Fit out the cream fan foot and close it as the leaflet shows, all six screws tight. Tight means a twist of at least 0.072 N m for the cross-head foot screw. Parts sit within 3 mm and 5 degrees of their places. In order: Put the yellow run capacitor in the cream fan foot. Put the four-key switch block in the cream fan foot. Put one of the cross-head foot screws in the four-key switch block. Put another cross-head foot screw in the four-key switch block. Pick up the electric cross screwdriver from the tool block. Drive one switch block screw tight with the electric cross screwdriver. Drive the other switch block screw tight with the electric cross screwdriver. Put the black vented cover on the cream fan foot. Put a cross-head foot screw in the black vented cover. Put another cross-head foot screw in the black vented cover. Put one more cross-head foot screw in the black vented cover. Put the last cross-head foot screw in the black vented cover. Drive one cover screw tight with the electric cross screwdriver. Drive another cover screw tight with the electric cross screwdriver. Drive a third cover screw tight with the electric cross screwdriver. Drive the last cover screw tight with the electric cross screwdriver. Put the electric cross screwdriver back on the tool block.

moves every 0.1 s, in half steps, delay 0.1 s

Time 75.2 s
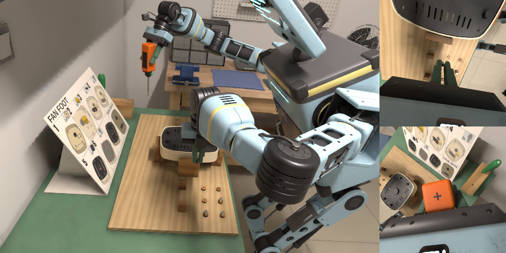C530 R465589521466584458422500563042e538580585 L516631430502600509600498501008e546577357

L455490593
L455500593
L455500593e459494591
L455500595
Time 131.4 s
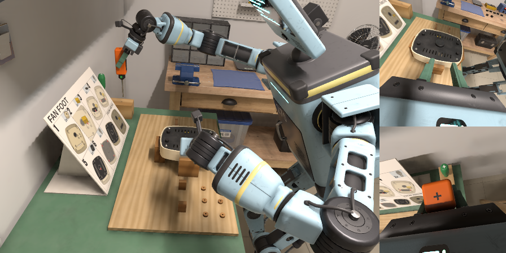C530 R431601540448585497495500600042e529577571 L516621429500551586600499500040e575598333

R496518506
hold
hold
R500498498
hold
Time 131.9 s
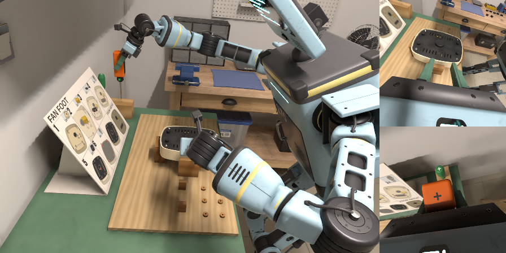C530 R430604542447585498498501600042e528579570 L516621429500551586600499500040e575598333

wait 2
R502504498502498502500
R504510498504496504500
R502516500
R502522502
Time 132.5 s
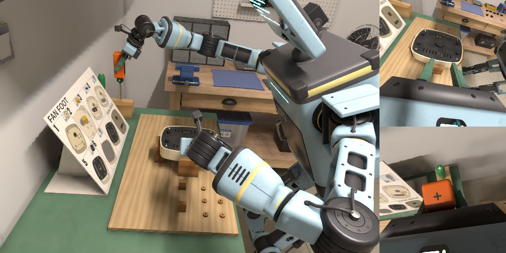C530 R430606541446584499497499600042e529580571 L516621429500551586600499500040e575598333

R502536500
R500548500
R500556502
R500554500
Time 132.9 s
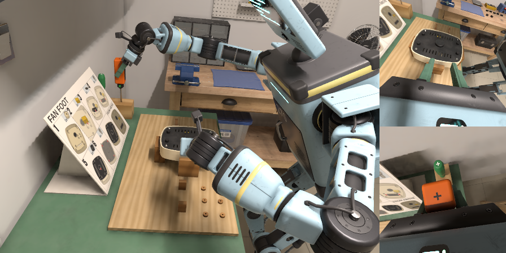C530 R430614542446584498496499600042e529584573 L516621429500551586600499500040e576598333

R500542500
R500526500
R502512502
hold
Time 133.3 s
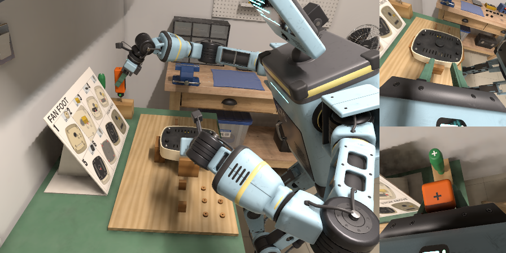C530 R430623541446584498496500600042e530589573 L516621429500551586600499500040e575598333

hold
R500500500
R500502500500500500530
hold
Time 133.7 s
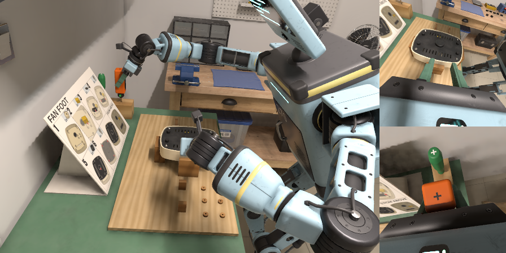C530 R430623542445584498496500600042e530589574 L516621429500551586600499500040e575598333

hold
hold
R502496500502500500503 L502498498498498500510
R514478499e503484510 L505490484490492499500
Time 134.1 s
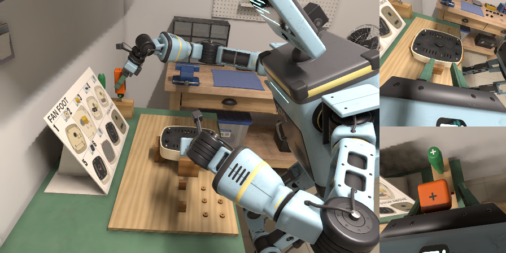C530 R430624542445584498496500600072e530589574 L517621429500551586600499500040e575598333

R526458500500500500503e511476521 L510480471484486499513
R536444501 L515474463480484497500
R540442499500500500505 L515474459478482496511
R552448500 L515474459476482496500
